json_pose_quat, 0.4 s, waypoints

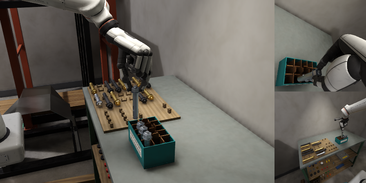R 579 -258 236, -11 -18 -98, 82 -57 1, 7, tips 21 47 176, 22 87 178, 9 64 89, -14 61 79, -31 59 72. Base. Camera 284 -982 553, 35 85 -40, 92 -39 -3
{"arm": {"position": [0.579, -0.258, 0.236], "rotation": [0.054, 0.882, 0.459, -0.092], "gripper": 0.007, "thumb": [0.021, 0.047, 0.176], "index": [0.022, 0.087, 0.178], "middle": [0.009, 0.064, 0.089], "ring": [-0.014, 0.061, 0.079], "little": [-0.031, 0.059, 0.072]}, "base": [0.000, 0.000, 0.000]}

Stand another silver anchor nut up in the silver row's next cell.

{"arm": {"position": [0.577, -0.267, 0.230], "rotation": [0.056, 0.886, 0.456, -0.065], "gripper": 0.000, "thumb": [0.022, 0.061, 0.172], "index": [0.024, 0.072, 0.174], "ring": [-0.015, 0.061, 0.079], "little": [-0.030, 0.059, 0.072]}}
